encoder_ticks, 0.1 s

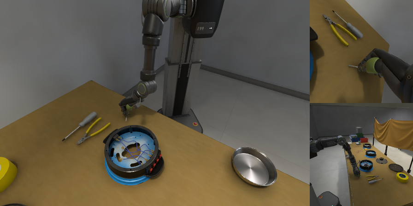R joints 106 34 -7 85 107 39 -18, 346 -459 16, 11 -3 -99, -60 -80 -4, 0, tips 17 49 112, 20 60 112, 6 50 67, -12 46 61, -26 45 55. Torso joints 833. Camera 909 -435 579, -73 16 -66, 20 98 2
3250,2433,1970,3019,3268,2492,1839,0,17,49,112,20,60,112,6,50,67,-12,46,61,-26,45,55,833

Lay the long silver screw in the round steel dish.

3254,2433,1968,3023,3266,2492,1839,0,17,52,111,20,58,112,6,50,67,-12,46,61,-26,45,55,833
